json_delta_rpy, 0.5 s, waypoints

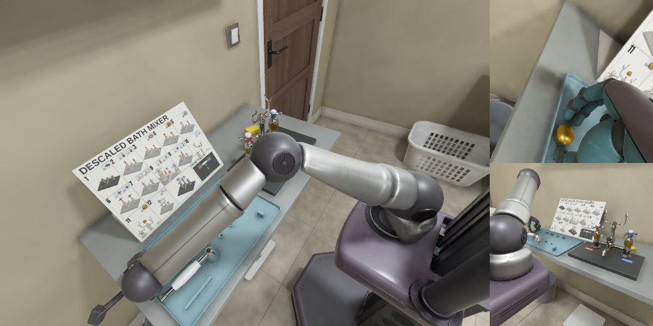R 513 513 842, 0 0 -100, 99 -10 0, 35, tips 15 22 124, 23 72 125, 6 72 125, -10 40 66, -22 39 60. Base. Camera 121 470 1504, 50 -50 -71, -76 -65 -9

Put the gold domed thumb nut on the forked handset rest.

{"arm": {"position": {"x": -0.4, "y": -1.4, "z": -2.8}, "grip": 0.37, "thumb": {"thumb_x": 0.1, "thumb_y": -0.3, "thumb_z": 0.1}, "index": {"index_x": 0.0, "index_y": 0.2, "index_z": 0.0}, "middle": {"middle_x": 0.0, "middle_y": 0.2, "middle_z": 0.1}, "ring": {"ring_x": 0.0, "ring_y": 0.0, "ring_z": 0.1}, "little": {"little_x": 0.8, "little_y": 0.2, "little_z": -0.3}}, "base": {"forward": -0.1, "left": 0.0, "turn_left": 0.0}}
